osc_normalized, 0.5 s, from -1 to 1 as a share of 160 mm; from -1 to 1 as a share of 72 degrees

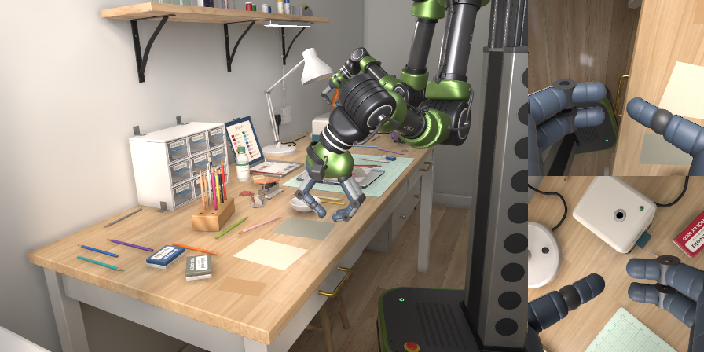R 413 -618 942, 27 -33 -91, -92 -37 -14, 17, tips 0 -18 129, 12 17 130, -12 17 130. L 382 559 871, 0 0 -100, 95 -31 -1, 17, tips 0 18 129, 12 -16 130, -12 -16 130. Base. Camera 348 1323 1188, 20 -94 -28, -98 -19 -6

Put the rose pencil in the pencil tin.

[0.001, 0.004, 0.002, 0.000, 0.000, 0.000, 0.72, 0.000, 0.000, 0.000, 0.000, 0.000, 0.000, 0.000, 0.000, 0.000, 0.000, 0.006, -0.002, -0.004, -0.001, 0.000, 0.73, 0.000, 0.000, 0.000, 0.000, 0.000, 0.000, 0.000, 0.000, 0.000, 0.073, -0.245, -0.106]
